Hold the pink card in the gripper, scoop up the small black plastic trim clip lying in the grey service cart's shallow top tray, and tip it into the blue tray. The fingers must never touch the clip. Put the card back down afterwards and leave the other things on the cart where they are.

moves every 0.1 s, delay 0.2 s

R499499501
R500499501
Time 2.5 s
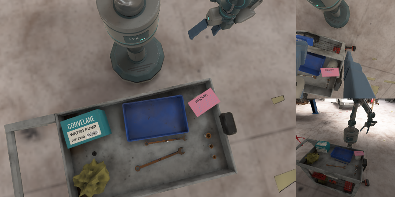C582 R568688345500600501597500524090e495587393

R504499500500500498500
R510500500500500496500
R518502499500501493500
R527503498500501490500
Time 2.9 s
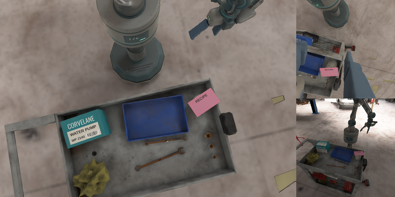C582 R570689344502600501597497524090e495587393

R536503497500502488500
R542502496500503485500
R549500493500504483500
R554498490499505481500
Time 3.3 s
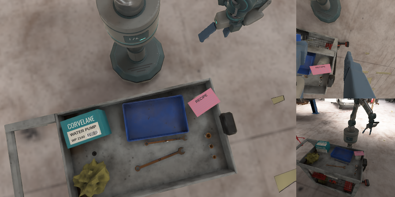C582 R585691343519598501596481521090e500589390

R558496485498506479500
R560494480497509477500
R559491474496512476500
R557489468494514477500
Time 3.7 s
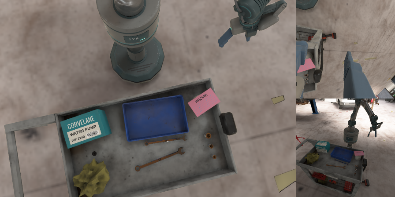C582 R610690336546589496588455513090e508592386

R552488461493517477500
R545488454492520478500
R535489447492523480500
R525490443491525482500
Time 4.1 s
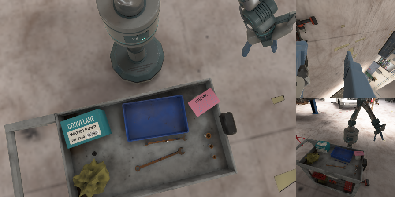C582 R633686320567569474571430498090e517597380

R512494441490528485500
R499498442491531488500
R488502442491534490500
R482503443492536491500
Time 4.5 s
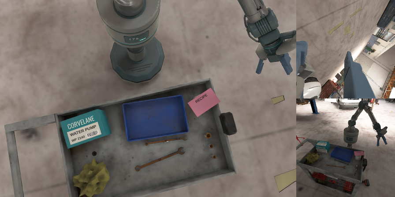C582 R640685294563550440551416483090e528604375

R480503447493537490500
R479502453494538488500
R476504462494538487500
R471509474495538487500
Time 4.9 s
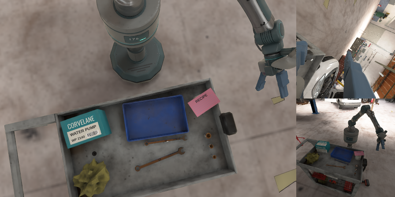C582 R633687271529536411526408471090e541616370

R467516486496537489500
R466521497498535491500
R466526507499533493500
R468528516500531494500
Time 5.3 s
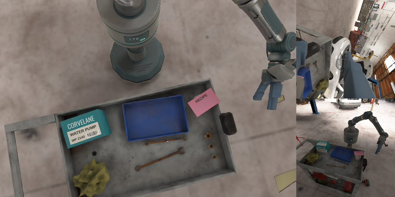C582 R620694264484531406495405470090e553633365

R470529522501529496500
R473528526502527497500
R476527529502525498500
R479524530503522499500
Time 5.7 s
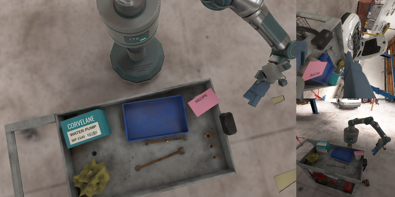C582 R608707272449534421477406474090e561649363

R482521529503519500500
R485517526503516501500
R488514523502513501500
R491511519502510501500
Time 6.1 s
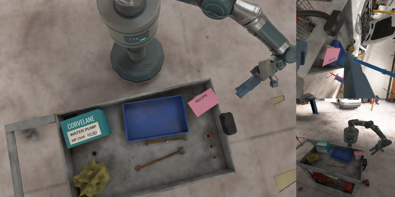C582 R601717284428537441470407478090e565662362

R493507515502508500500
R494504510501505500500
hold
hold
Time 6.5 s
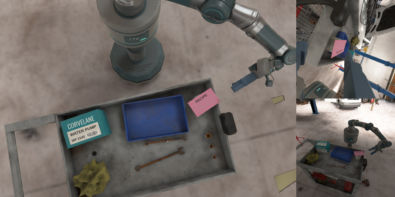C582 R599720289423538449469407479090e567667362

hold
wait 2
R497497502
R496496502
hold
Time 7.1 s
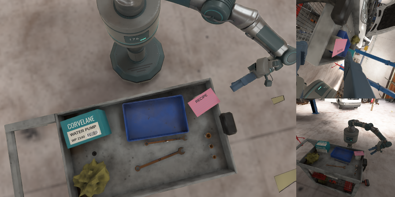C582 R599720290423537449469407479090e567667362

hold
hold
R497500501500500500460
R496502501500500500460
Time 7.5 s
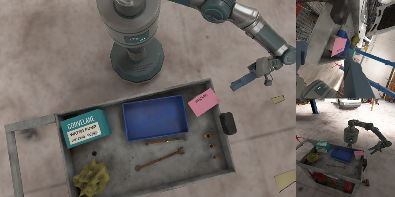C582 R598720290423537449469407479090e566666362

R495505501500501500460
R494508500500501500460
R492511499500500500460
R491511500500500500472
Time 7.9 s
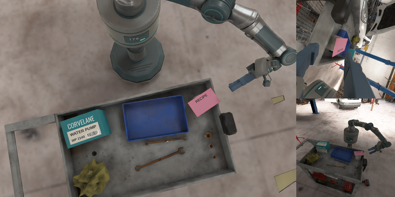C582 R597723289422537449469407480046e566667362

R491511500
R492512500
R492512500
R493509500
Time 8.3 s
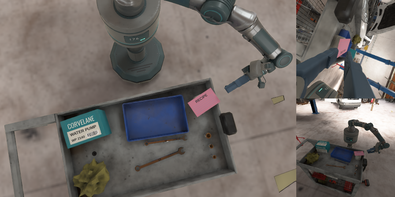C582 R594729289422537450469407480022e566667361

R494506500
R496503500
hold
hold
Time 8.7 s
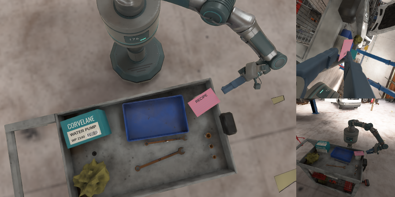C582 R592732289422537450469407480022e566667360

hold
R495501499
R491505497
R486509493500499499500
R484510491
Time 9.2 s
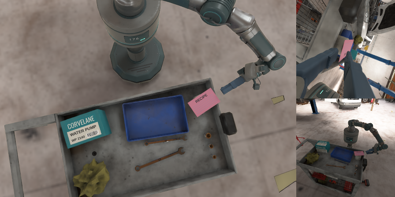C582 R591733288422537450469407480022e565667360

R483508490
R483504491
R484500491
R485498492
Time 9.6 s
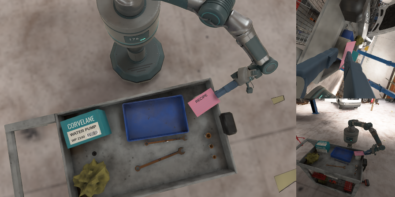C582 R583737283423538449469407479022e563664357

R488499494
R491499496
hold
hold
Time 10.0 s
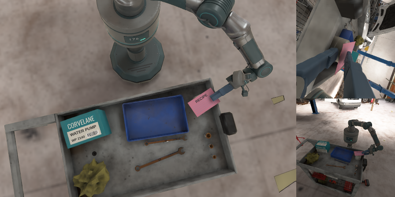C582 R579738280423538449468407479022e561661355

R499498501499500500478
hold
hold
hold
